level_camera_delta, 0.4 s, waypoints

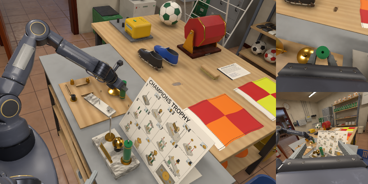R 1 518 254, 31 7 95, 94 12 -32, 110. L -3 784 952, 48 76 42, 66 0 -75, 33. Base. Camera 876, 7 65 76, 99 -10 0

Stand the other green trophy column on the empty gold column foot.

R500500500 L483406368500524500467 B500500500
